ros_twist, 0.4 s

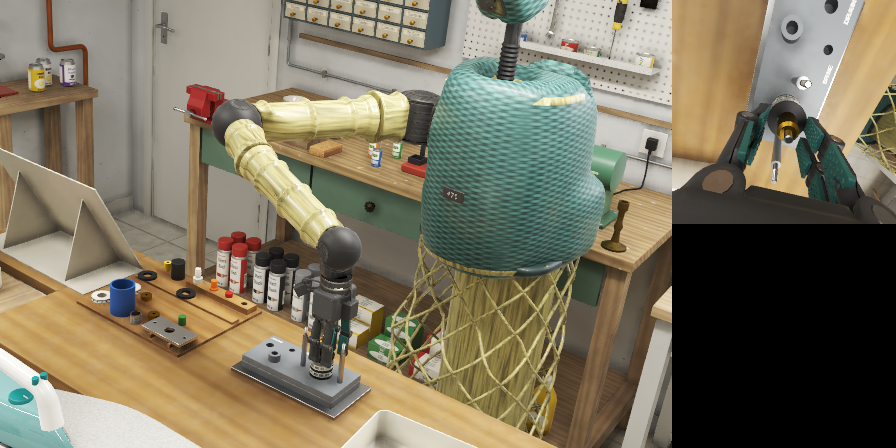R 696 74 104, -1 0 -100, -99 -13 1, 46. Camera 1878 1053 1042, -70 -59 -39, -67 74 9

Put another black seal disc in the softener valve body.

twist: {linear: {x: 0.001, y: 0.000, z: -0.029}, angular: {x: 0.00, y: 0.00, z: 0.00}}
gripper: {position: 0.041}
